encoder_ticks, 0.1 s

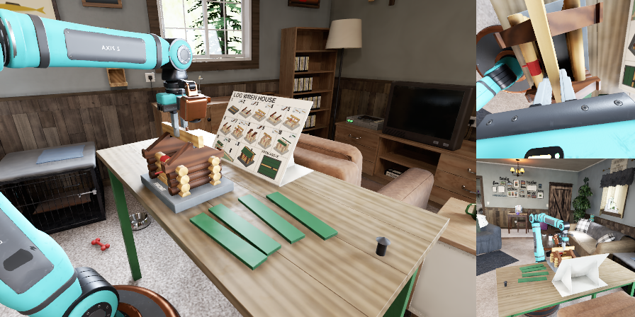R joints -14 -21 115 2 85 104, 428 99 193, 1 4 -100, 100 0 1, 15. Camera 77 -614 405, 59 72 -37, 77 -64 -2
1889,1805,3360,2070,3015,3233,15

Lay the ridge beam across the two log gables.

1893,1805,3366,2080,3011,3227,10
